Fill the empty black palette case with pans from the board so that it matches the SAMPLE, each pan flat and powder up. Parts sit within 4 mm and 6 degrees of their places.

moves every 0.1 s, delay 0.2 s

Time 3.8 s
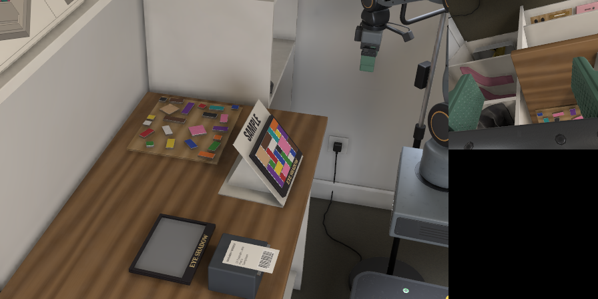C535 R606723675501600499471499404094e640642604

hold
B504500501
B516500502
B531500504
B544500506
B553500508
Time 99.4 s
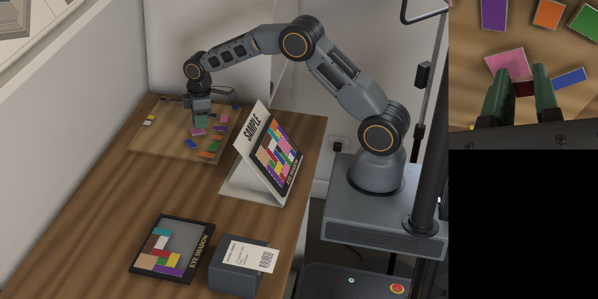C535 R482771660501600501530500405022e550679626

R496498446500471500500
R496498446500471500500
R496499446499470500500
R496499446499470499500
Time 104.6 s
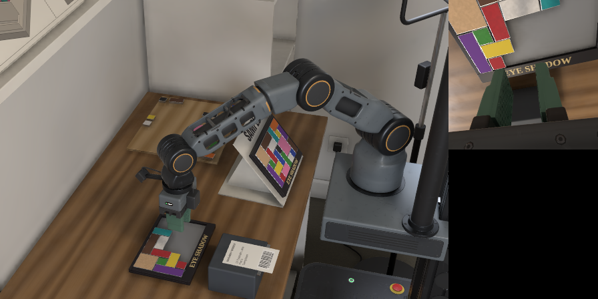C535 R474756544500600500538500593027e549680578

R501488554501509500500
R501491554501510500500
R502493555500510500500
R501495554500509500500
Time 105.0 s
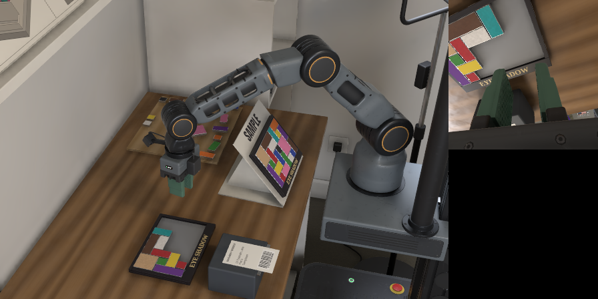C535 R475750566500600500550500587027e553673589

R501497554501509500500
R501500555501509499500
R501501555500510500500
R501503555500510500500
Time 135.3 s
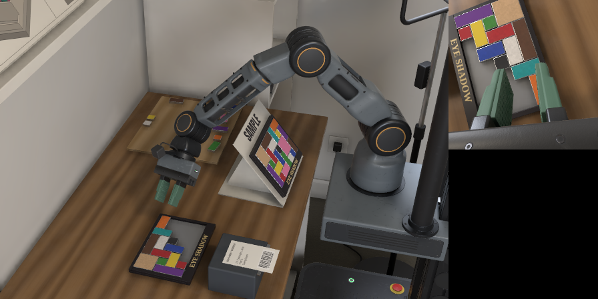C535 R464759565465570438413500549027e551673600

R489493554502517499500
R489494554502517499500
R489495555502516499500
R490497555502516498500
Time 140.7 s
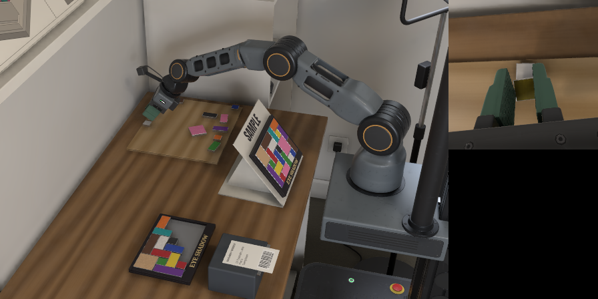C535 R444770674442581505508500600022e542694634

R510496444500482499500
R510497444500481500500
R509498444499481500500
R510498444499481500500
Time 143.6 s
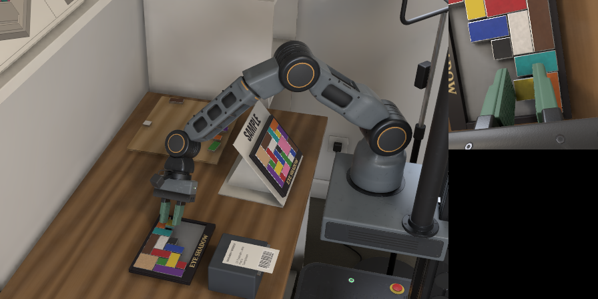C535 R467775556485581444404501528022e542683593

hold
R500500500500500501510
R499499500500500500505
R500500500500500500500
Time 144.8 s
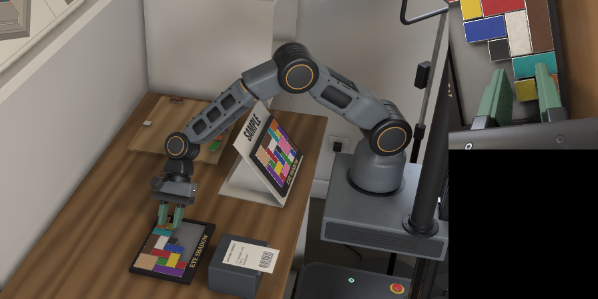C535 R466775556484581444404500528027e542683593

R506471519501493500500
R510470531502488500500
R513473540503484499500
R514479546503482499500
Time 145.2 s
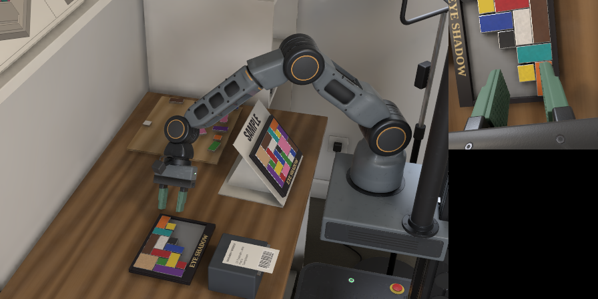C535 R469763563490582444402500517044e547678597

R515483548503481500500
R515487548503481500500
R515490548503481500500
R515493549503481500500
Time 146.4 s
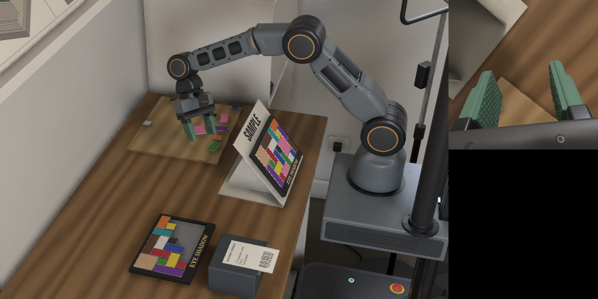C535 R488751625528588463420500440052e549677619

R514504549502481502500
R514505549503481502500
R513507549503481502500
R513508549502481502500
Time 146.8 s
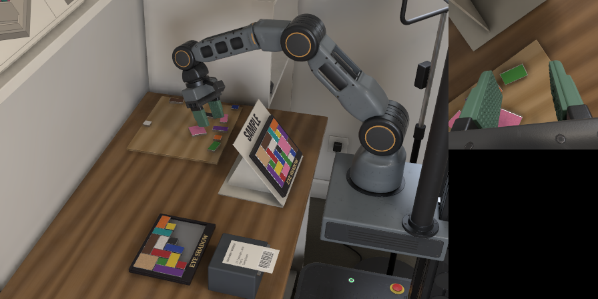C535 R494753646534590474440500420052e550679626

R513511549502481503500
R513513548502481503500
R513516548502482502500
R512520546501483502500
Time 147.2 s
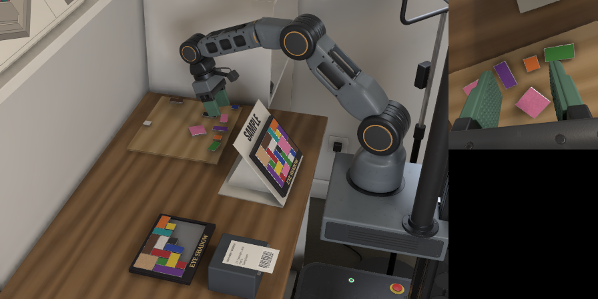C535 R499757667536592486465499406052e550683633

R510523542501484503500
R508525532501487502500
R505524521501491501500
R502521511
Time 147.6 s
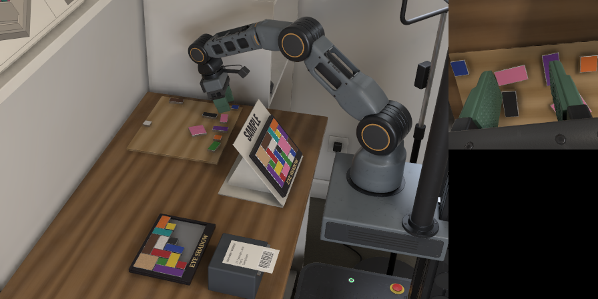C535 R504766684536593494487499401052e550688640

R501515505501498501500
R500508501
R500502500
hold
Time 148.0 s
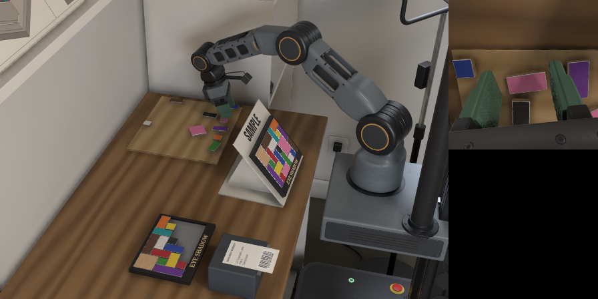C535 R505773687535594497491500400052e549691642

hold
R500504499
R500509499499501500500
R500511500
R500510501
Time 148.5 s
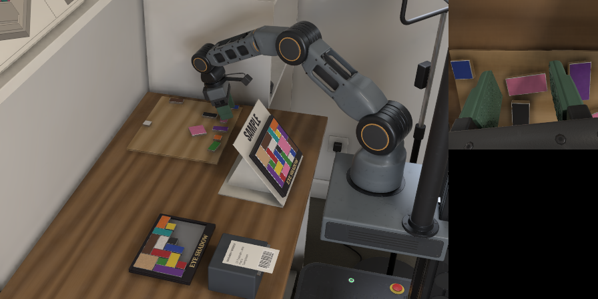C535 R505775687535594496491499400052e549692642

R500506500
R500503500
hold
hold
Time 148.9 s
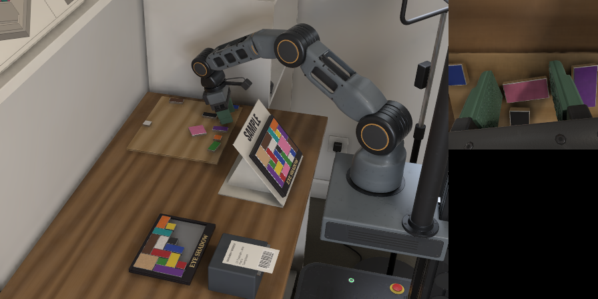C535 R505778687535594496490499400052e548693643

R500500500500500500460
R500500500500500500460
R500500500500500500460
R500500500500500500460
R500500500500500500490
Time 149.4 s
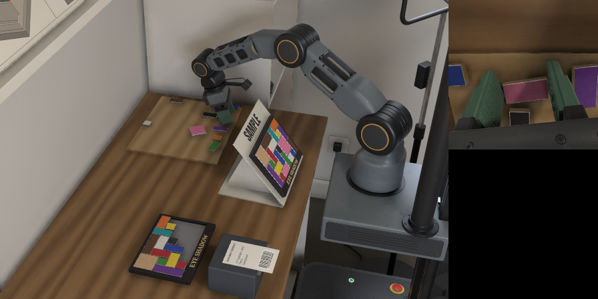C535 R505778687535594496490499400047e548693643

R500500500500500500490
R500500500500500500490
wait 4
R500493499
R500484499
R499473496
R499465492
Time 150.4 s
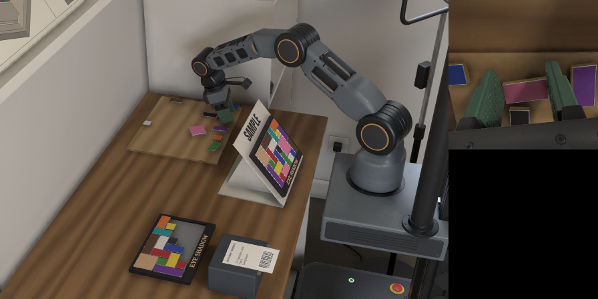C535 R505775687535594496490499400046e549692642

R498459483
R497456475500501500500
R495459466
R494464461500502500500
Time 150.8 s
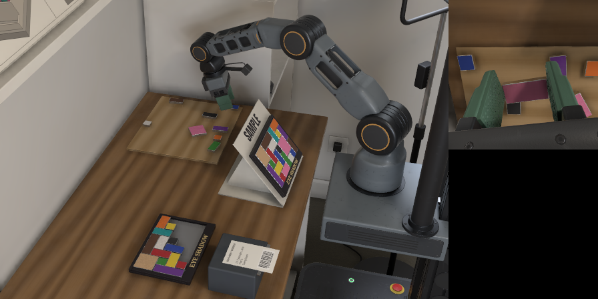C535 R504758680534594496490500401046e553683637

R493469456
R493473453499502499500
R493478451499502499500
R493481451500502500500
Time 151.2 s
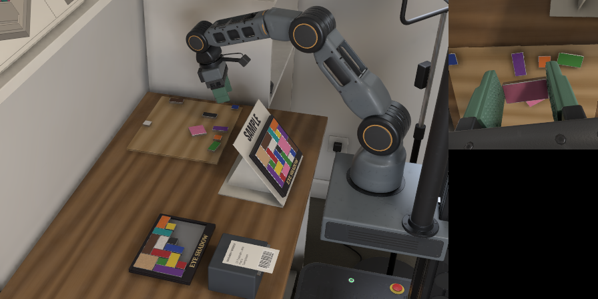C535 R501744662534594496488500401046e556674626

R493484449500502500500
R492486448499502500500
R492489448499502500500
R492491447
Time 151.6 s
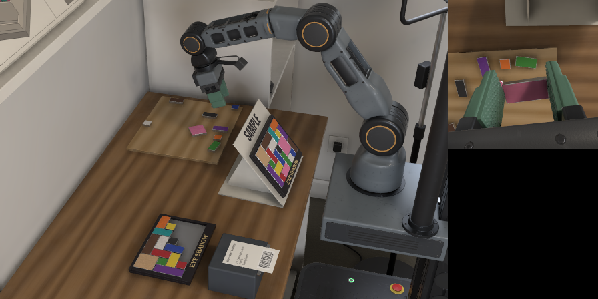C535 R498737640535594495485500401046e559669617

R492494446500502500500
R491496447
R492498447499502500500
R492500447499502500500
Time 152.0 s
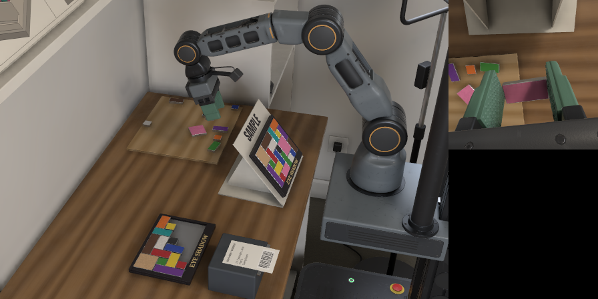C535 R494734617534594495483501402046e559667608

R492501446499502500500
R491503446499502500500
R492506447500502500500
R492508447500502500500
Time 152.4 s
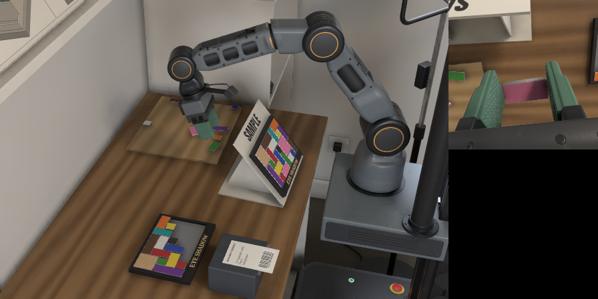C535 R491734594534594493480500402046e557669600

R492510447499502501500
R491512448499502501500
R492515449499502500500
R492518450500502500500
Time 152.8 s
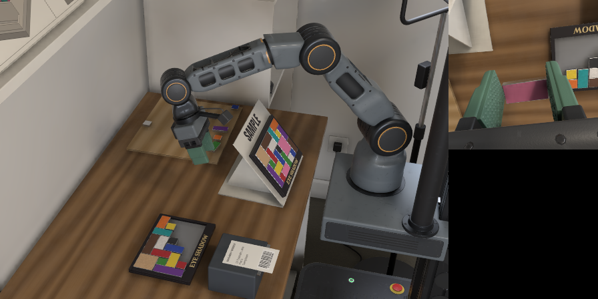C535 R487739571534594492477500403046e552673592

R492521452500502500500
R492525453
R493530456499502500500
R494535460
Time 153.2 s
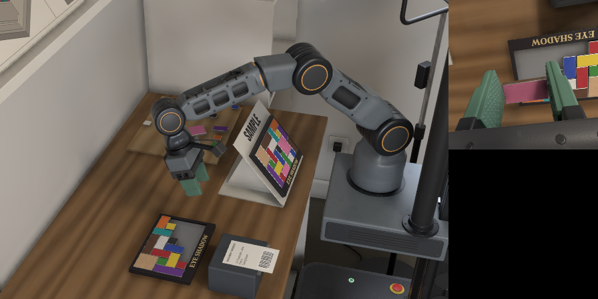C535 R484748550534594492475501403046e546683582

R494538467
R495540474500501501500
R497537483
R498531491
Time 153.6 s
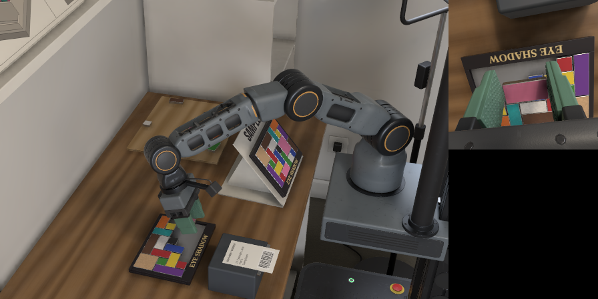C535 R482763535534594491473501404046e541695573

R499524496
R499517499
R500508500
hold
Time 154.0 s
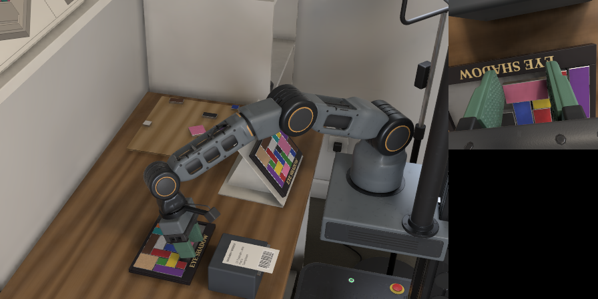C535 R482774533533594491473500404046e539701571

hold
hold
R500501501
R499503501500500499500
R499504500
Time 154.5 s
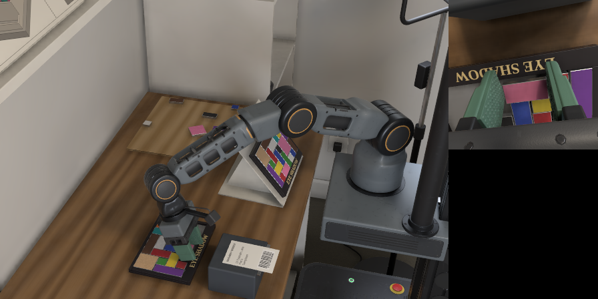C535 R482775533533594491473500404046e538701571

R500504499
R500502499
R500501500
R500501500500501500510
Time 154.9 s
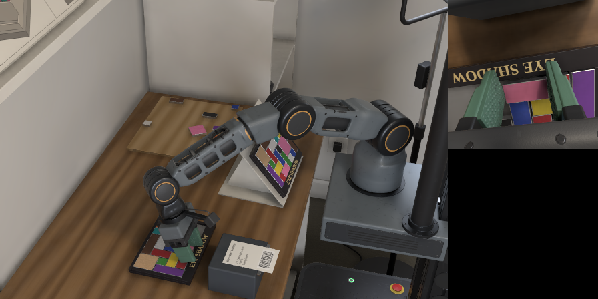C535 R482776532534594491473500404046e538702571

R500500500500501500505
hold
hold
hold
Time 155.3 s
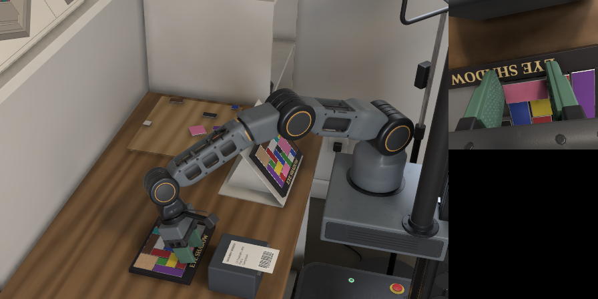C535 R482777532534594491472501404046e538702571

hold
hold
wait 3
R500493501
R501484502500499500477
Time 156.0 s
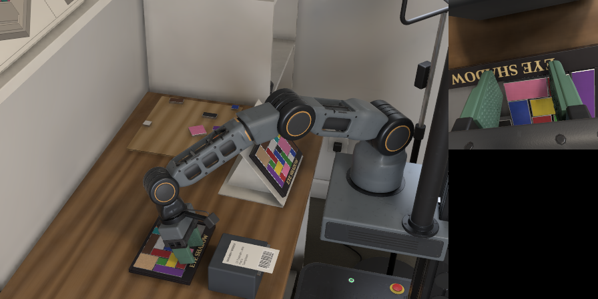C535 R482777532534594491472501404051e538702571

R502475509500497500500
R503470518500494500500
R503469531500489500500
R505471541500486500500
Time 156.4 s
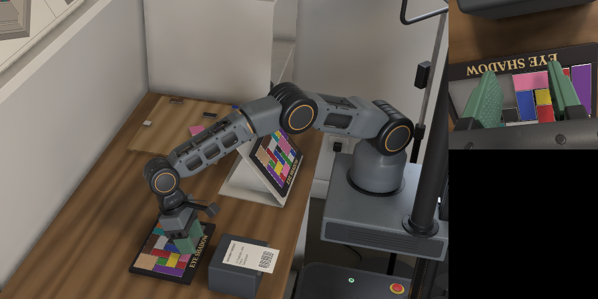C535 R482767536534594492476500403040e540696573

R506476548500484500500
R507481551500482500500
R507486554500481500500
R507489555501482500500
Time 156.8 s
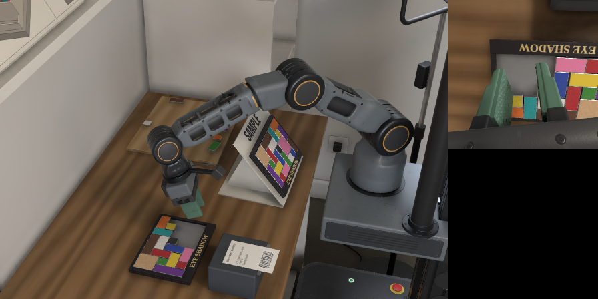C535 R484757556535594499499500400028e544685582

R507491555501482500500
R506494554501481500500
R506496555500481500500
R506497556500481500500
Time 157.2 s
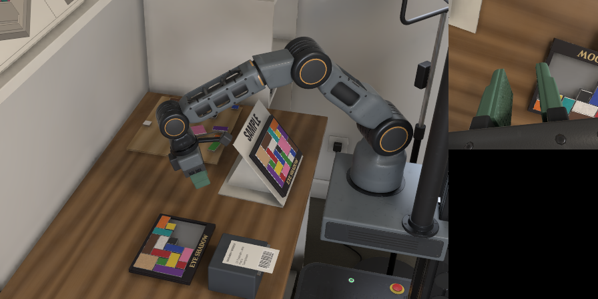C535 R487753579533594509526500403028e549676591

R506499555501481500500
R506502555501481500500
R506504555501481500500
R506505555501481500500
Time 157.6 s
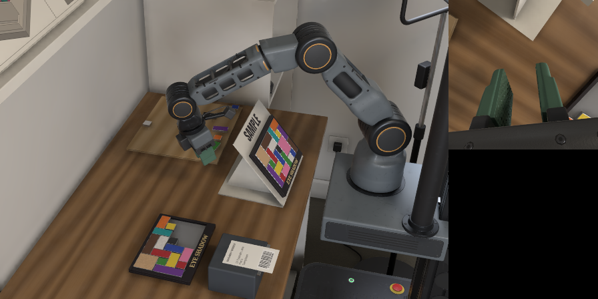C535 R490752602530594517552499414028e553672599

R506507554501481500500
R506510554501481500500
R506513554500482500500
R505516552500483500500
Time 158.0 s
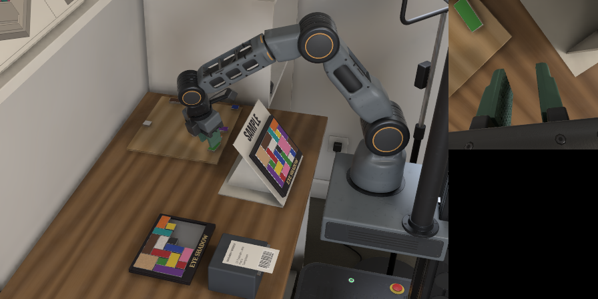C535 R493755626524594525573499432028e556669606

R504521548501484500500
R504525541501485500500
R503526530500489500500
R502525520500493500500
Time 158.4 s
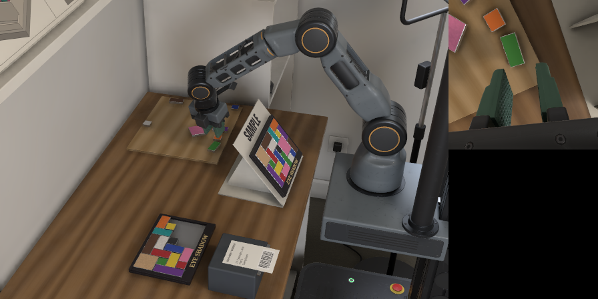C535 R495764646518594530587499451028e555671614

R500521510501496500500
R500515505
R500508501
hold
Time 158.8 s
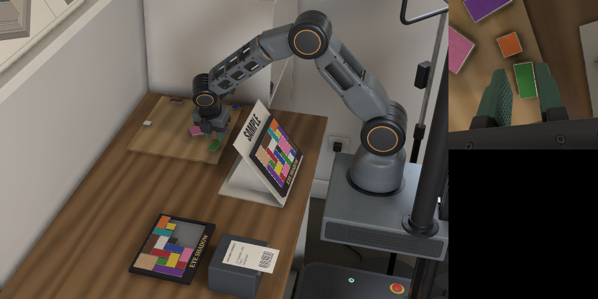C535 R495773652516594531591499458028e552674617

hold
hold
R500504500499500501500
R500508500
R500510501
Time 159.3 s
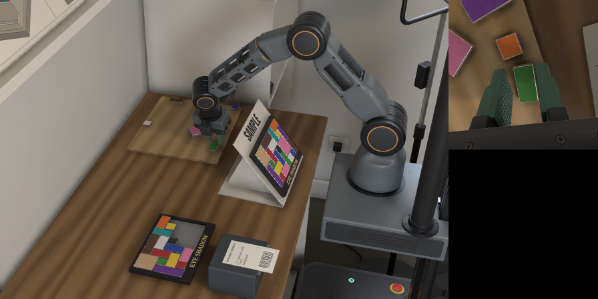C535 R495773651516594531591499458028e552674617

R500510500
R500507500
hold
R500501500
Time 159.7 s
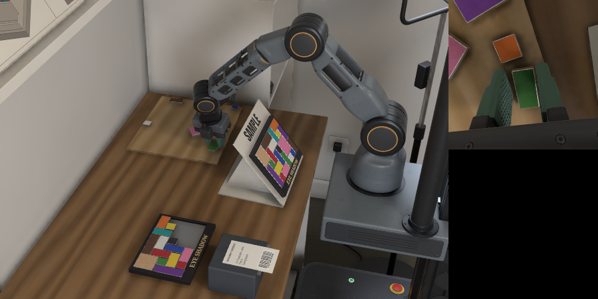C535 R495777652515594530591499458028e550676618

R500500500500500500472
hold
hold
hold
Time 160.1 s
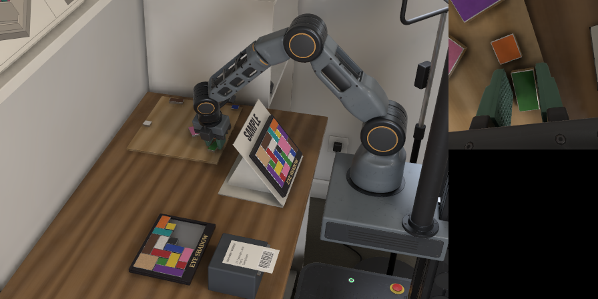C535 R495778652515594530591499458023e550676618

hold
hold
R500493499
R500484497500501500500
R499475489500504500500
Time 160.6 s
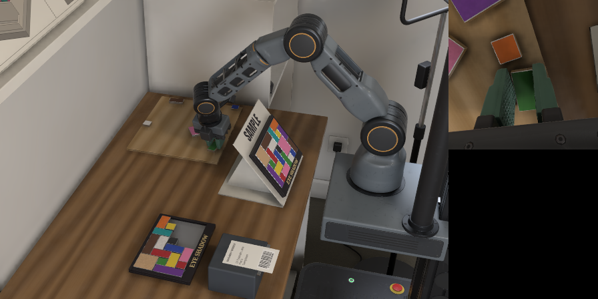C535 R495777651515594530591499458022e551675617

R497470478500508500500
R496470465500513500500
R495474455500517500500
R494480450500519500500
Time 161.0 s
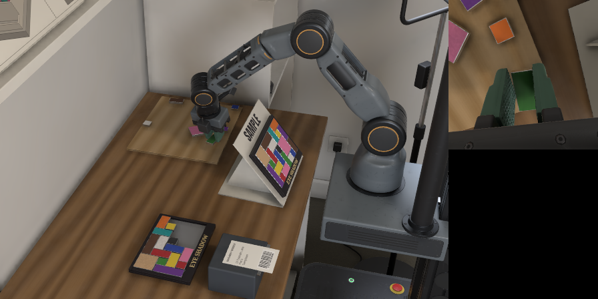C535 R494765643518594529585500448022e555671613

R494486449500519500500
R494489448499520500500
R493492447499520500500
R493495447499520499500
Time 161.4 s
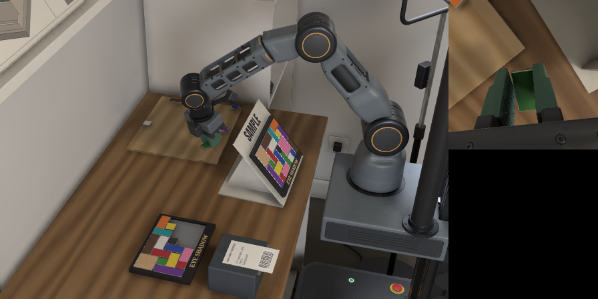C535 R492758621525594523567500426022e554671605

R494497448500519499500
R493498448500519500500
R493500448499520500500
R493502448499520500500
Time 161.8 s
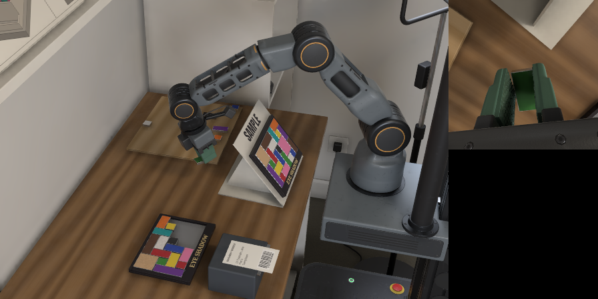C535 R489756598531594516543501410022e551674597

R493504448499519500500
R493505448500519500500
R493507448500519501500
R493510448499520501500
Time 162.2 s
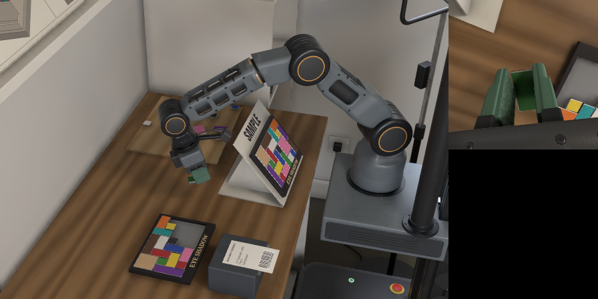C535 R486757576534594506516501401022e546679589

R493513448499520500500
R492518451499518500500
R493522455500517501500
R494524465500514501500
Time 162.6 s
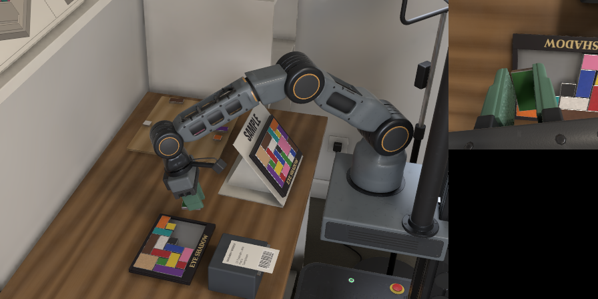C535 R483763554535594497488501401022e542687581

R496525475499509500500
R497522487499505500500
R499516495
R499508499500501501500
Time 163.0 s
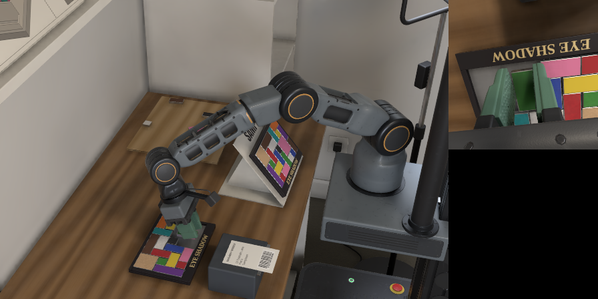C535 R482773542534594492473501404022e539696576

R500503500
hold
hold
hold
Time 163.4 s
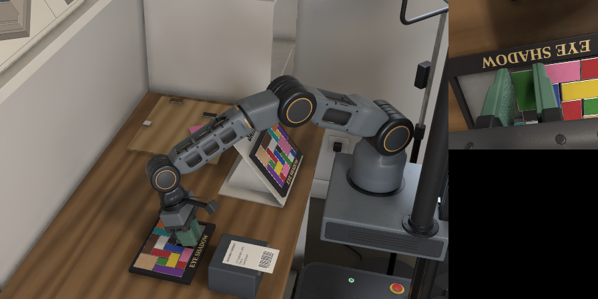C535 R482775542533594491472501404022e539696576

R499502500
R499503500
R499504500
R500504500
hold
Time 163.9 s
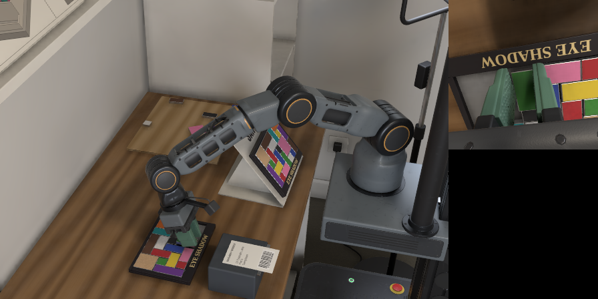C535 R481776542533594492472501404022e538697576

R500501499500500500510
R500500499500500500505
R500500500
hold
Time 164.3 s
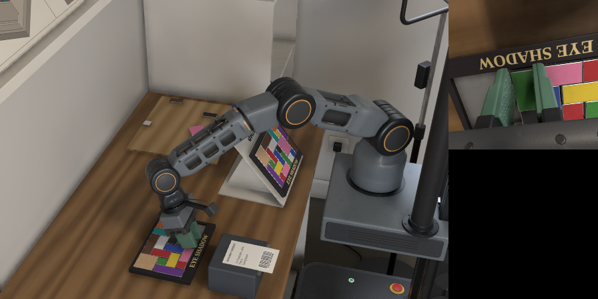C535 R481777542533594492472501404022e538698575

hold
hold
hold
hold
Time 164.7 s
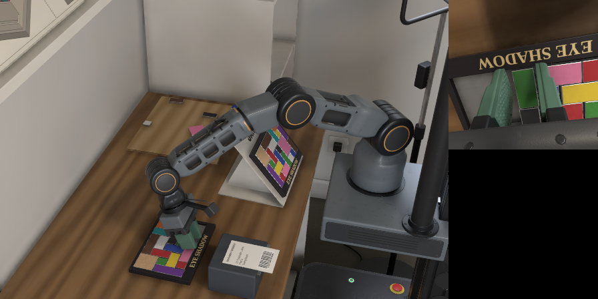C535 R481777542533594492472501404027e538698575

R500492500
R500484502500500500525
R500475508500501500500
R500470517500503501500
R500468529500506502500
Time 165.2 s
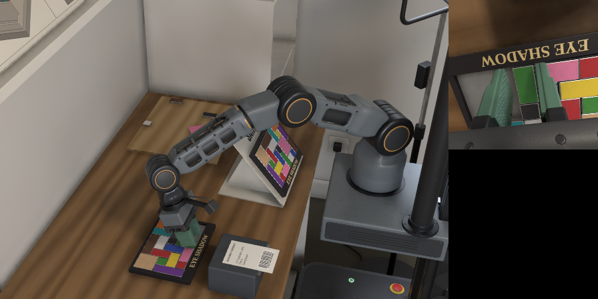C535 R481772542533594491472501404027e539694577

R501470539501509503500
R500474546502511503500
R499479550502511503500
R499484552502511503500
